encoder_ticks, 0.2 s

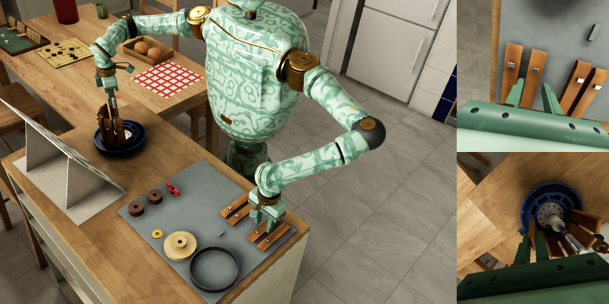R joints 72 60 -63 109 124 -123 -70, 441 -319 152, 0 0 -100, 37 93 0, 11. L joints 84 78 -103 111 -125 81 13, 376 408 34, 0 0 -100, 1 -100 0, 37. Torso joints 377. Base. Camera 1035 870 1033, -54 -52 -66, -71 70 4
2864,2735,1326,3286,3458,645,1246,11,3007,2934,871,3314,631,2967,2201,37,377,0,0,2048

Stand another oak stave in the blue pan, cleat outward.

2851,2734,1329,3286,3443,656,1238,0,3001,2930,869,3310,628,2961,2206,37,377,0,0,2048
